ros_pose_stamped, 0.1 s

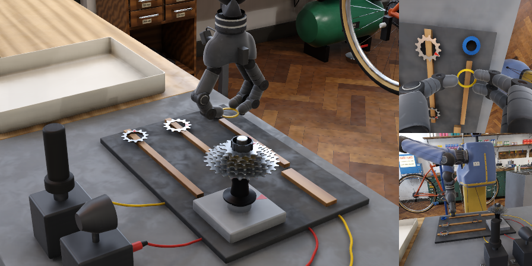R 680 -407 48, 0 0 -100, -100 8 0, 29, tips 0 -26 158, 15 25 160, -15 26 160. Camera 1470 462 630, -56 -68 -47, -78 63 1
pose: {position: {x: 0.6797, y: -0.4073, z: 0.0482}, orientation: {x: 0.678, y: -0.735, z: -0.002, w: 0.000}}
gripper: {position: 0.0285}
thumb: {thumb_x: 0.0000, thumb_y: -0.0256, thumb_z: 0.1583}
index: {index_x: 0.0152, index_y: 0.0251, index_z: 0.1598}
middle: {middle_x: -0.0152, middle_y: 0.0257, middle_z: 0.1597}

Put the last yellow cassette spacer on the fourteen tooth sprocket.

pose: {position: {x: 0.6800, y: -0.4069, z: 0.0557}, orientation: {x: 0.678, y: -0.735, z: -0.002, w: 0.001}}
gripper: {position: 0.0249}
thumb: {thumb_x: 0.0000, thumb_y: -0.0239, thumb_z: 0.1575}
index: {index_x: 0.0152, index_y: 0.0238, index_z: 0.1590}
middle: {middle_x: -0.0152, middle_y: 0.0247, middle_z: 0.1590}
